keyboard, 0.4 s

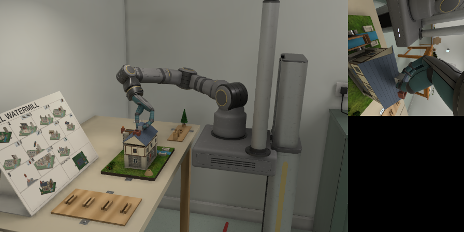R -115 412 1187, -19 82 -54, 97 9 -21, 14, tips 13 24 105, 19 50 105, 6 49 105. Base. Camera 566, 0 30 95, 100 -1 0

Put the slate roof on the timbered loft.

> d3 f3 l1 x13
